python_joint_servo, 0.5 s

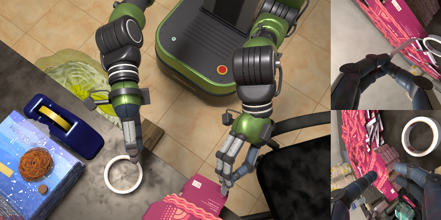R joints -26 36 79 36 -32 148, 756 180 155, 53 52 -67, -48 -47 -74, 26, tips 0 -22 146, 12 21 146, -12 21 146. L joints 9 15 115 -30 -87 -38, 687 372 155, 94 17 -30, -32 71 -63, 0, tips 0 1 144, 12 -3 145, -12 -4 146. Torso joints 433. Camera 842 321 836, -27 -20 -94, -60 80 1
right.servo_j([-0.451, 0.629, 1.376, 0.630, -0.559, 2.575])
right.gripper.move(0.026)
right.move_thumb(0.000, -0.022, 0.146)
right.move_index(0.012, 0.021, 0.146)
right.move_middle(-0.012, 0.021, 0.146)
left.servo_j([0.150, 0.270, 2.006, -0.525, -1.525, -0.670])
left.gripper.move(0.000)
left.move_thumb(0.000, 0.001, 0.144)
left.move_index(0.012, -0.003, 0.145)
left.move_middle(-0.012, -0.004, 0.146)
torso.move(0.433)

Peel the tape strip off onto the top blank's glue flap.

right.gripper.move(0.027)
right.move_index(0.012, 0.020, 0.147)
right.move_middle(-0.012, 0.022, 0.147)
left.servo_j([0.140, 0.233, 1.975, -0.549, -1.447, -0.675])
left.move_thumb(0.000, -0.008, 0.139)
left.move_index(0.012, 0.005, 0.142)
left.move_middle(-0.012, 0.004, 0.142)
